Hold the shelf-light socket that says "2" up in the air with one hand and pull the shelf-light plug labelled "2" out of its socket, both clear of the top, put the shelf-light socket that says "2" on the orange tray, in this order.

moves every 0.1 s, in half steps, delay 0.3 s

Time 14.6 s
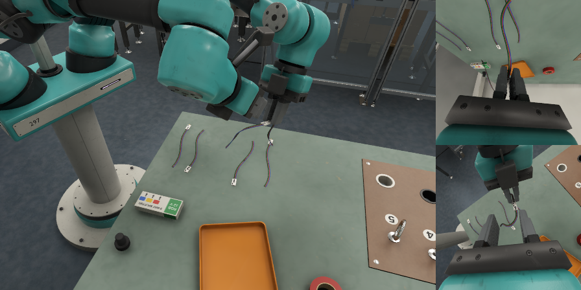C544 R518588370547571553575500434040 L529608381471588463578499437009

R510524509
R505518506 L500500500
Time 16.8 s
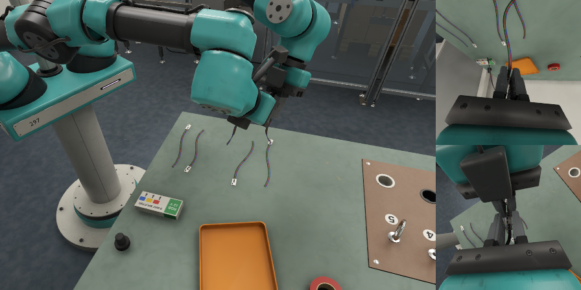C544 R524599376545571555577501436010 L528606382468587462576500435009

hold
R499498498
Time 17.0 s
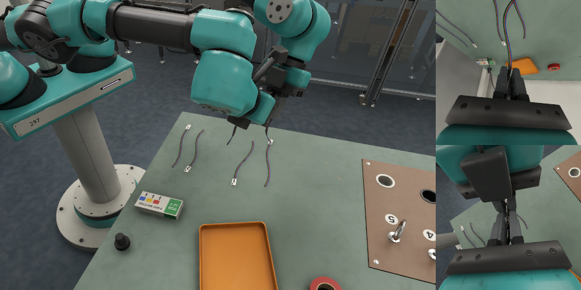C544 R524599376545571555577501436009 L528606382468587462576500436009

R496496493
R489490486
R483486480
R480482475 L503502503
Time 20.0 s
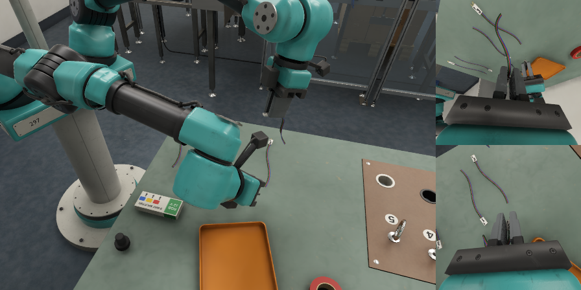C544 R520635353552570549576489435009 L531605381484597483524487404009

R501514502 L502498499502510494500
R500506500
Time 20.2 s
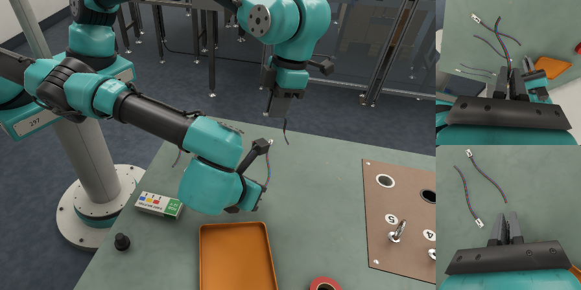C544 R521639354552570549575489435009 L531605381488598485514487402009

R500502500
hold
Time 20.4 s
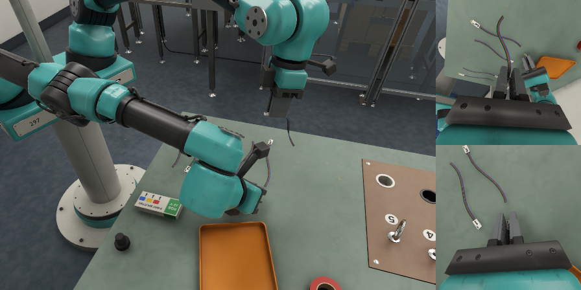C544 R521640354552570549575489435009 L532605381489598486510487401009

hold
hold
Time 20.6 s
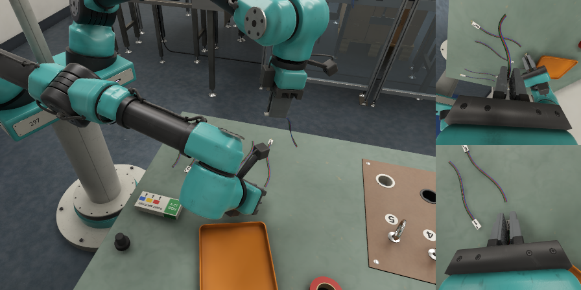C544 R521641354552570549575489435009 L532605381489598486510487401009

hold
hold
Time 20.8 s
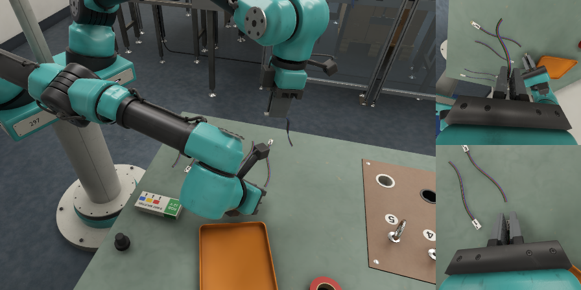C544 R521641354552570549575489435009 L532605381489598486510487401009

hold
hold
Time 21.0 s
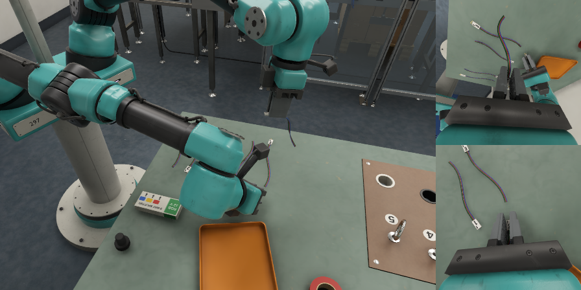C544 R521641354552570549575489435009 L532605381489598486510487401009

hold
hold
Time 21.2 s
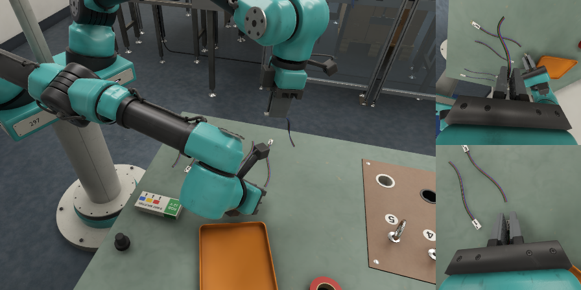C544 R521641354552570549575489435009 L532605381489598486510487401009

hold
R500500500500500500514
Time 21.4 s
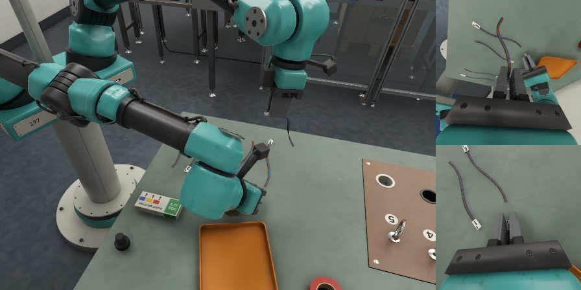C544 R521641354552570549575489435009 L532605381489598486510487401009

hold
hold
hold
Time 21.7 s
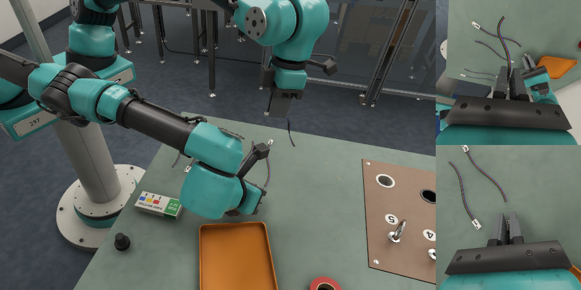C544 R521641354552570549575489435009 L532605381489598486510487401009

hold
R500494500
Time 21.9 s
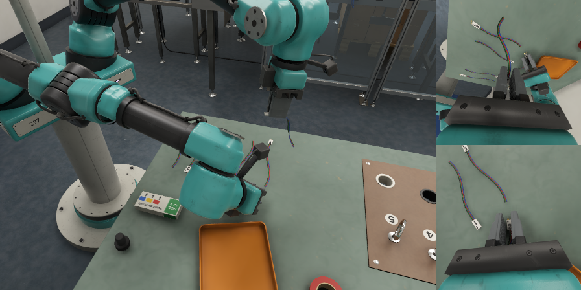C544 R521641354552570549575489435022 L532605381489598486510487401009

R501486498500500500503
R499472498
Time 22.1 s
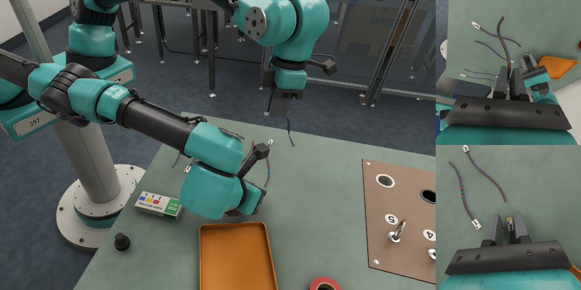C544 R521641354552570549575489435023 L532605381489598486510487401009

R497460497500498500500
R492448493498496499500 L500500500501502498500
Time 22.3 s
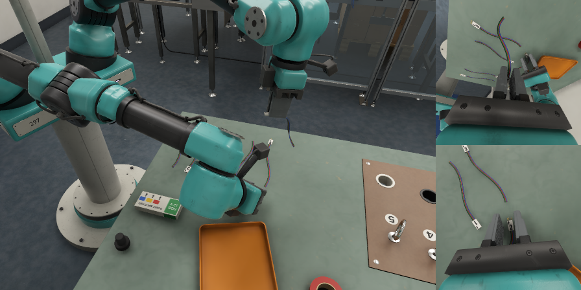C544 R521639354552570549575489435026 L532605381489598486510487401009

R481448494496494501500 L501500498499506496500
R464452496491488502500 L499500498500512492500
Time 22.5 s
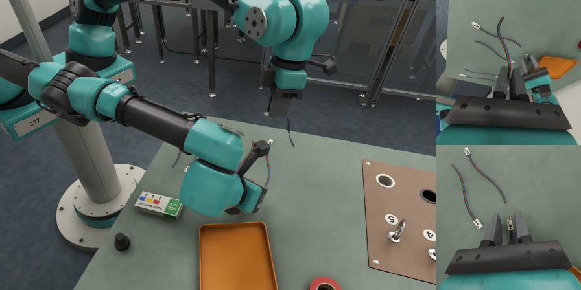C544 R521636354552570549576489435026 L532605381489598486510487401009

R447462497486482504503 L499500496501518488500
R433472495482478505500 L500500494503524484500
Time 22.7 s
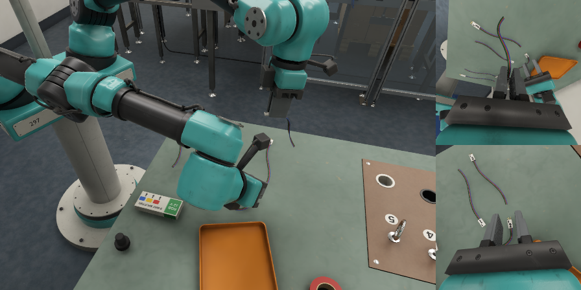C544 R519630353551570549577489437026 L532605381490599486508487401009

R423472494480474504500 L498500491503528482500
R418476495479472506500 L498500491504530480500
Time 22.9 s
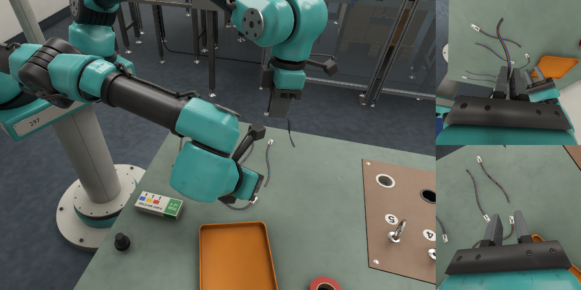C544 R515626352548573549580487442026 L532605381493599487502487401009

R418476495479470506500 L498500491502530480500
R418474495479470506500 L498498491502530480500
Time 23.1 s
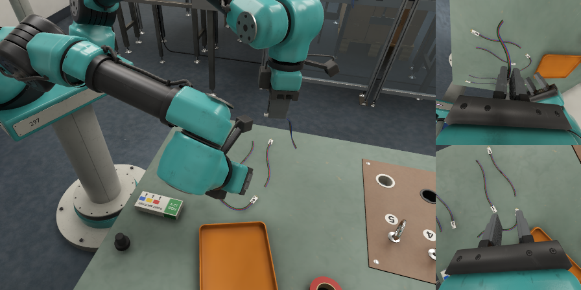C544 R507622352542577547585484450029 L532605380498599489492489401009

R419476493479472506500 L497500489502532480500
R419476493477470506500 L492500479502532478500
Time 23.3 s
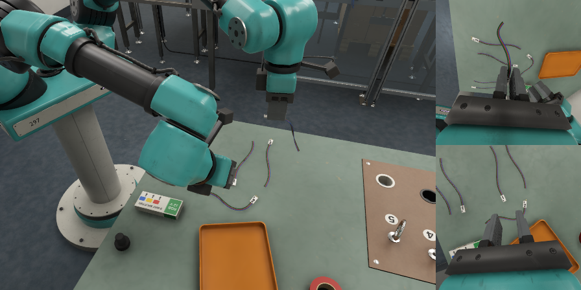C544 R498620351536582546590482461029 L531605379504599490479491403009

R419476493477470506500 L486502469502530478500
R419476493479472506500 L476506453502530480500
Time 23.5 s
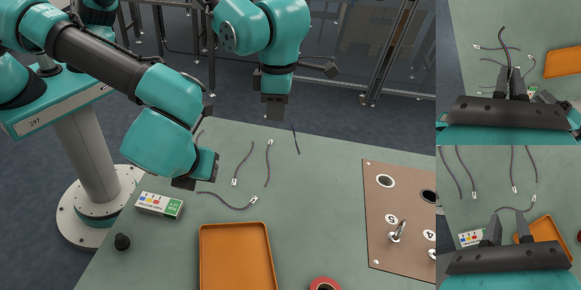C544 R489617350529586543594481473029 L531605378511599490467494406009

R419474493479472506500 L466506438502532480500
R421474491477470506500 L461510428504532480500
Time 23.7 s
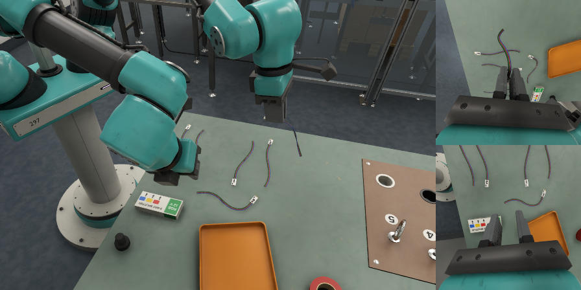C544 R480614349523590538597481485029 L530605375518598489456498410009

R421474491477470506500 L459508425502530478500
R419476491479472506500 L458510425502530478500
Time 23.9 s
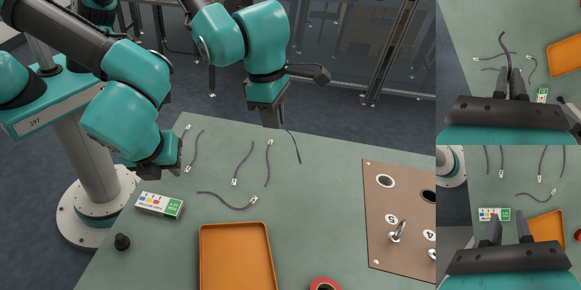C544 R470612348518593533598482497029 L527605369524596488445503416009

R419476491479472506500 L456508422502532480500
R421474491479472506500 L456510422502532480500
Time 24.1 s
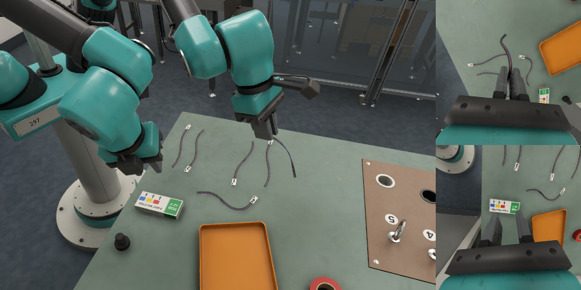C544 R462609347512596526598484510029 L523606361529595486436509424009

R421472493479470506500 L458508423502530480500
R428476491480472504500 L459508421502530480500
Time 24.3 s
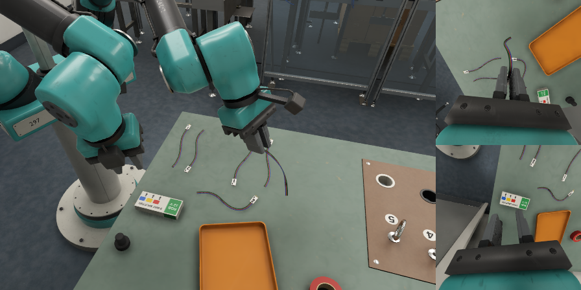C544 R453606346508598520597488522029 L518607353535592483428515432009

R438480492482478503500 L456510422502530480500
R452484494486484504500 L459514427502530480500
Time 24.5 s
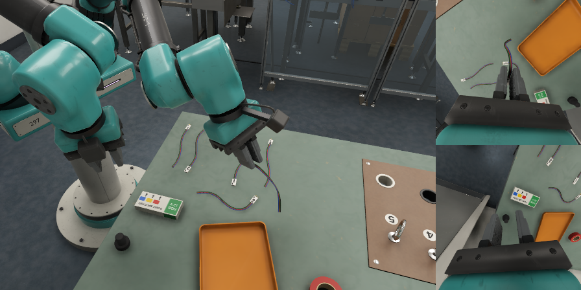C544 R444603345504599512594492533029 L514608344540589480422522441009

R468490497493490504500 L467522436503528482500
R484496499498494501500 L479542452504522487500
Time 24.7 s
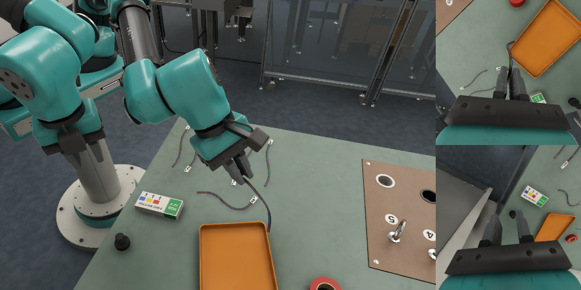C544 R436601344502600505590496543029 L509609335544586476418528451009

L490562470505518491500
L499576483504516493500
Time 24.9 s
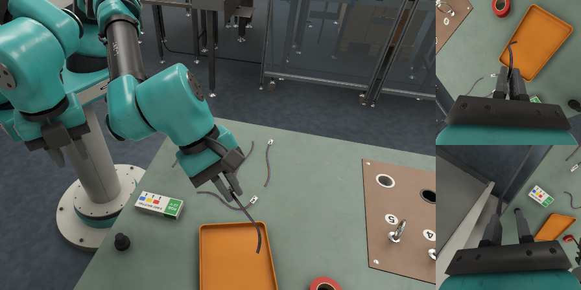C544 R432599344500600501588499548029 L505611327547583472415535461009

L504578493504512493500
L505570497506508495500
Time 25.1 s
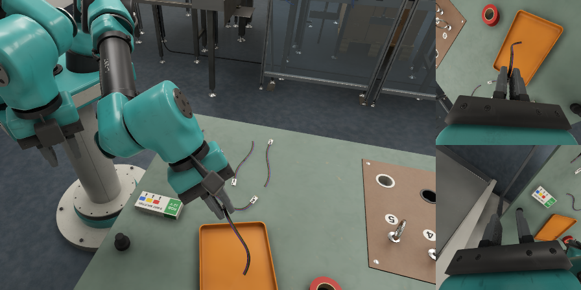C544 R430599344500600500587500550029 L503616323549582470414540468009

L502558501505506497500
L499548504502506499500
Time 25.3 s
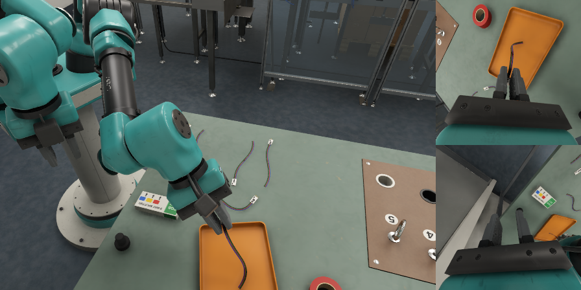C544 R430599344500600500587500550029 L503625321549581468413542474009

L499538504502506499500
L499526502
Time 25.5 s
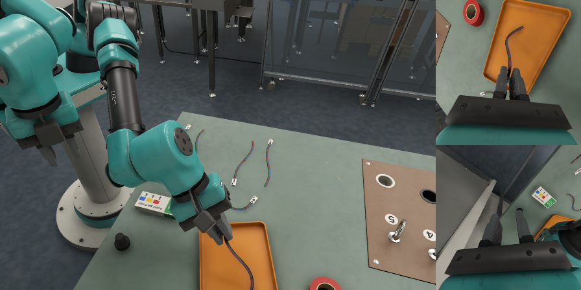C544 R430599344500600500587500550029 L503633321549581469413544478009

L501516502
L501510502
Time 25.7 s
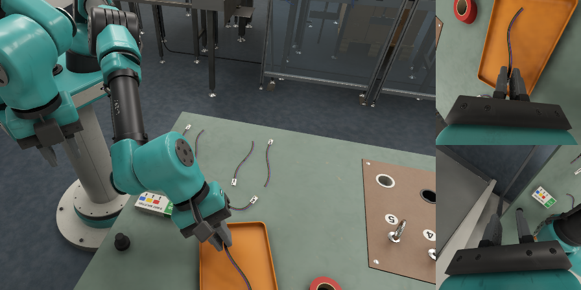C544 R430599344500600500587500550029 L503637322549581468413545480009

hold
hold
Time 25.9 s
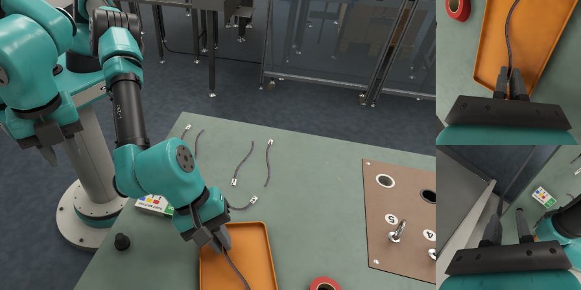C544 R430599344500600500587500550029 L503640322549581468413545481009

L500500500500502500511
L500498500
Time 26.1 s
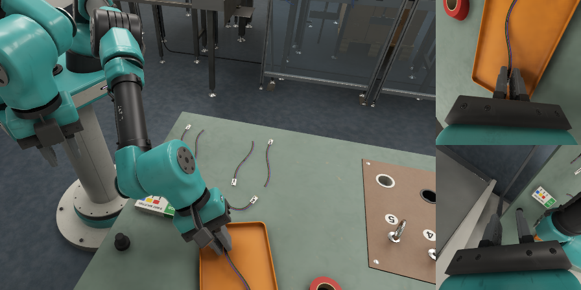C544 R430599344500600500587500550029 L503641322549581468413545481009

L500496500
hold
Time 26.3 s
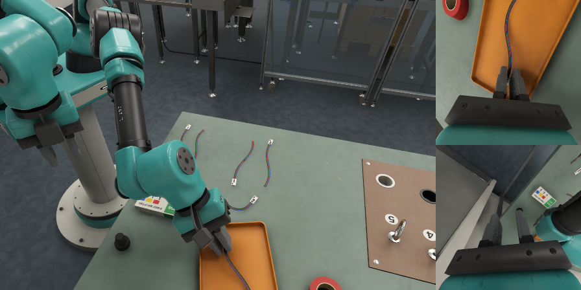C544 R430599344500600500587500550029 L503641322549581468413545481009

L500498500
L498492501500498500500
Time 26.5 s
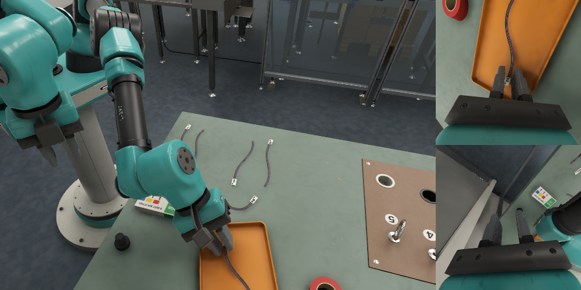C544 R430599344500600500587500550029 L503641322549581468413545482020

L494482505500498500506
L489464507498496501500
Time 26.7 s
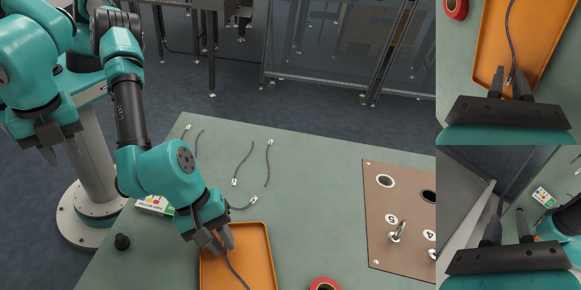C544 R430599344500600500587500550029 L503640322549581468413545482020

L486450513495492503503
L479442521494488505500
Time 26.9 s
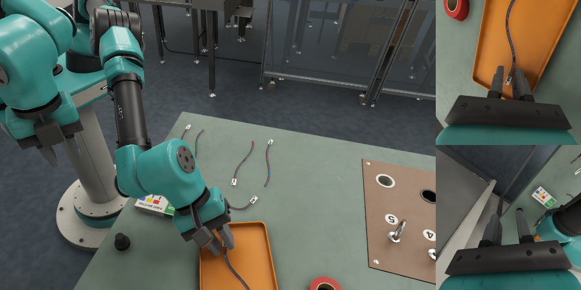C544 R430599344500600500587500550029 L503639322549581468413545481021

L476438531492486506500
L471432541487480509500
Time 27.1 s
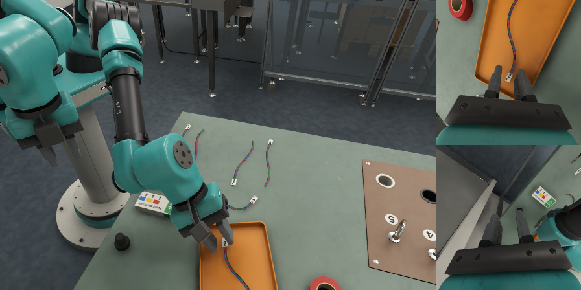C544 R430599344500600500587500550029 L502635323549581468413544479028

L466430551485476510500
L468434553486476511500
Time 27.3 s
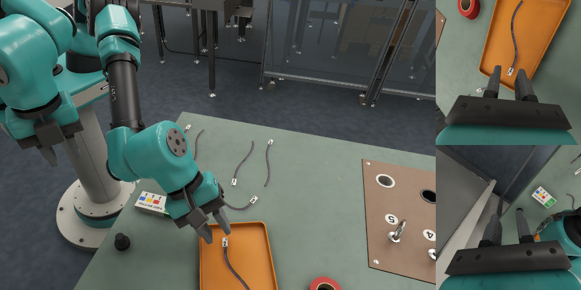C544 R430599344500600500587500550029 L499628326549581469414542473028

L471442548488478511500
L478458533491484508500
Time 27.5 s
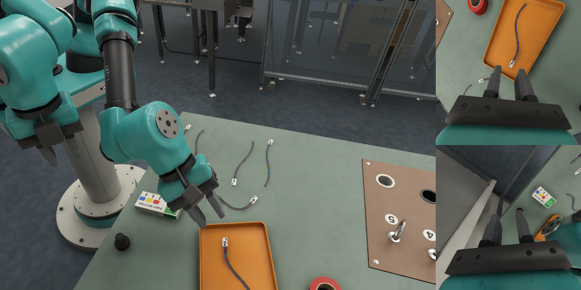C544 R430599344500600500587500550029 L496620331550581468415538464028

L486474519494490505500
L495490509
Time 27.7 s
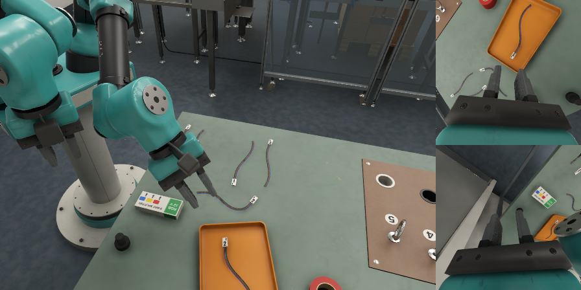C544 R430599344500600500587500550029 L492613337549581468417533454028

hold
hold
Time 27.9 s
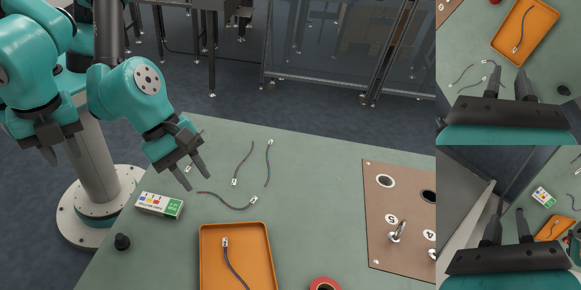C544 R430599344500600500587500550029 L490609340549581468419529449028

hold
L500500500
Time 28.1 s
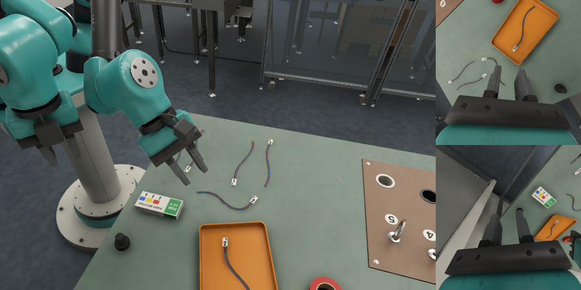C544 R430599344500600500587500550029 L489608340549581468419528448028

hold
hold
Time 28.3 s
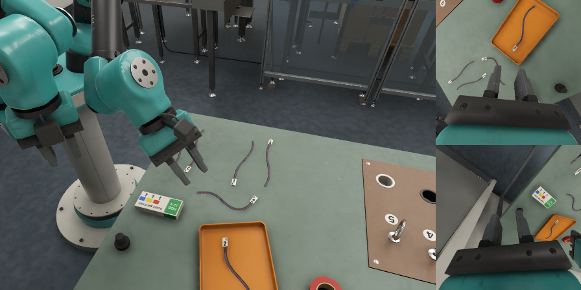C544 R430599344500600500587500550029 L489608340549581468419528448028

hold
hold
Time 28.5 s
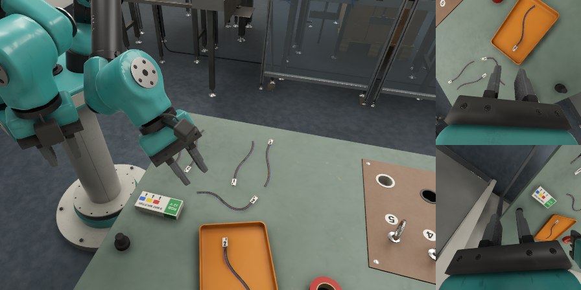C544 R430599344500600500587500550029 L489608340549581469419528448028

hold
hold
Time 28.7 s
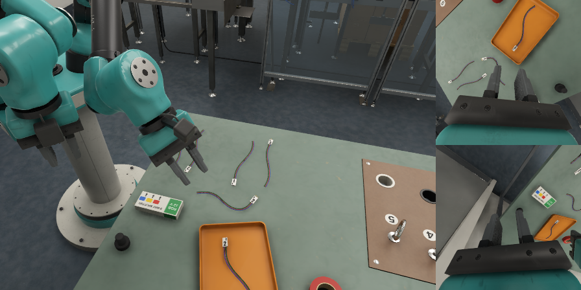C544 R430599344500600500587500550029 L489608340549581469419528448028

hold
hold
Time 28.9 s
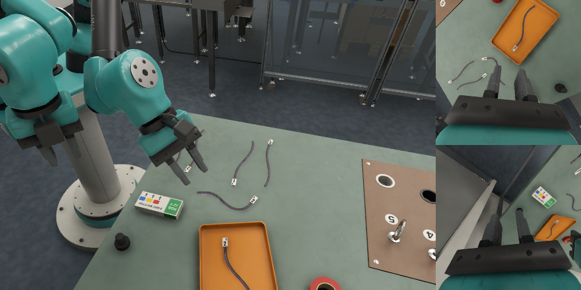C544 R430599344500600500587500550029 L489608340549581469419528448028

done
